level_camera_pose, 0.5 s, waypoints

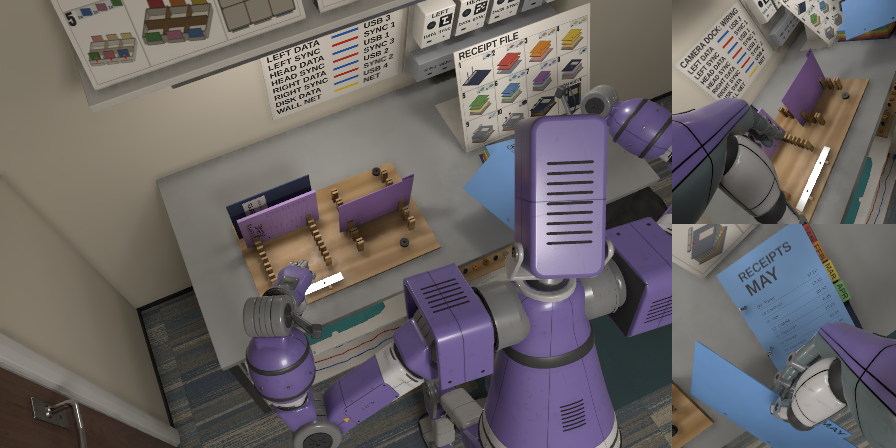R 443 1257 803, -72 44 -54, 32 90 31, 0, tips 16 40 123, 23 53 125, 6 52 125, -10 42 56. L -110 1131 416, 0 100 0, -23 0 -97, 96, tips 15 12 123, 21 -106 124, 4 -106 125, -13 -107 122. Base. Camera 1432, -3 89 46, 100 4 0
R611814451428544446532590531000t500500500i500500500m500500500r500500500 L473783354500600500477500403096t500500500i500500500m500500500r500500500 B500500500

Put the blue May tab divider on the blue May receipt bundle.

R629822469404513475512599506000t501513495i499495498m500494497 L472783354500600500477500403096
